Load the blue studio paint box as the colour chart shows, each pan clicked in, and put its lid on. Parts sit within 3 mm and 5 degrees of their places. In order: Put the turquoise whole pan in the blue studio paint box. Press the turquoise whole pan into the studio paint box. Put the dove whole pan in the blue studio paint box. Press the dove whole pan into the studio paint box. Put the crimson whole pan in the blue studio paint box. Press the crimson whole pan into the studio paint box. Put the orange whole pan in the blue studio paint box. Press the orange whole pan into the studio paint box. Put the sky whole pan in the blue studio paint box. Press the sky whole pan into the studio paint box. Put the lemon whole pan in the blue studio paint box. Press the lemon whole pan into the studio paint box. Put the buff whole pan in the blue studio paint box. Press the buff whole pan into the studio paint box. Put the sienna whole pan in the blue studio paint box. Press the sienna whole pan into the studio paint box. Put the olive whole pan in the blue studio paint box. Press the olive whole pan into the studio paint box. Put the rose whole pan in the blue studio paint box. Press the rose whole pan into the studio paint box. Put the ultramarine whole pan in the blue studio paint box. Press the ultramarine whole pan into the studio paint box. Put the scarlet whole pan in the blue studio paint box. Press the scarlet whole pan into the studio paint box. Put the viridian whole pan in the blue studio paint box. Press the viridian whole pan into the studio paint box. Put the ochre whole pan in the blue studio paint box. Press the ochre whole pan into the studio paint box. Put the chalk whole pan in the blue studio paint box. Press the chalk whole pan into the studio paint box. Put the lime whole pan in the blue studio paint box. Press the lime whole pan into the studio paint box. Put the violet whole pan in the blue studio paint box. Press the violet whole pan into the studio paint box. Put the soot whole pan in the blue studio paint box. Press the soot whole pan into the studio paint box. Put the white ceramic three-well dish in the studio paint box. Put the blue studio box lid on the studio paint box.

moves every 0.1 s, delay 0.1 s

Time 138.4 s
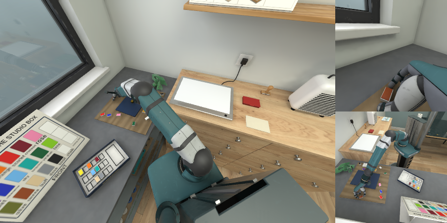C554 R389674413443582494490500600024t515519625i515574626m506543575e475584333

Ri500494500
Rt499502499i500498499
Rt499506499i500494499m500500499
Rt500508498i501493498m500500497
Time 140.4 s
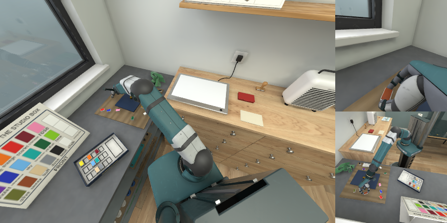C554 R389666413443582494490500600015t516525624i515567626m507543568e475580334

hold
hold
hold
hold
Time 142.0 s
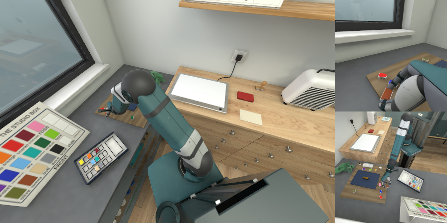C554 R393664361441579484473500596015t516525624i515566625m507544567e480557312

R503500431499491502500
R503501431499490502500
R503501430499489501500
R503500430498489501500
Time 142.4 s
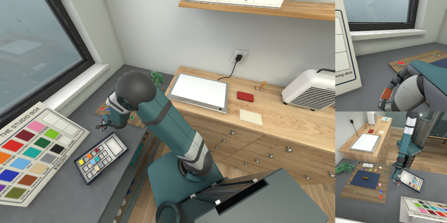C554 R395664331442578474459499591015t516526625i515566625m507544565e481550299

R503500430498489502500
R503500431499488502500
R503500430499487501500
R503501430498487501500
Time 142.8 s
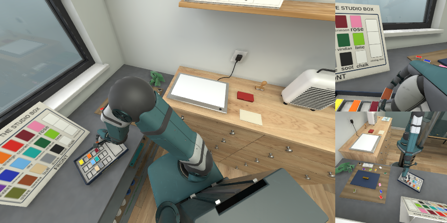C554 R397664304446576464445500583015t516526625i515566625m507544565e481547289

R503502432498487501500
R502503441498489502500
R501504451499490501500
R501511465499493501500
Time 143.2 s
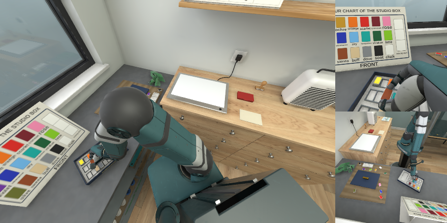C554 R399665281451574455433500574015t516526625i515566625m507544565e480547281

R501515477499496501500
R500512488499498500500t500505499i500496499
R499505495t500504499m500500501
Rm500500502
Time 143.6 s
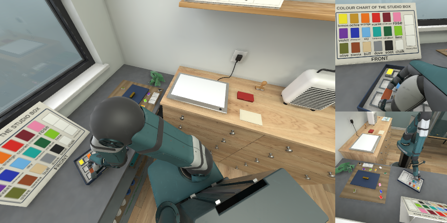C554 R399669275452574452430500571015t516526625i515567625m507544565e476550279

hold
hold
R501504500
R501508499501499499500
R501509500
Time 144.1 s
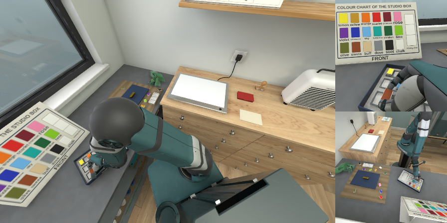C554 R399671274452574452430500571015t516525624i515567625m507544567e475551279

R500507500
hold
hold
R501501500
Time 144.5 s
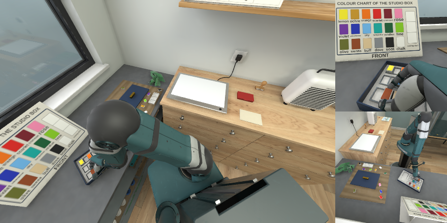C554 R399673274453575453429500571015t517526624i515567625m507544567e473552279

Ri501494499m500500501
Ri500495499
Rt500501500i500498500m499500500
R500500500t500499500i500501500m500500499
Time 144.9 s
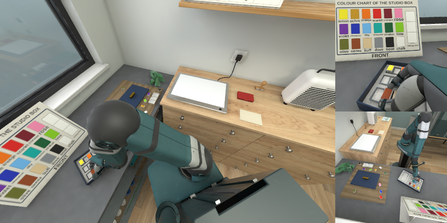C554 R399673274453575453429500571014t517526624i515567625m507544567e473552279

Rt500497500i500502500
hold
Ri500501500
hold
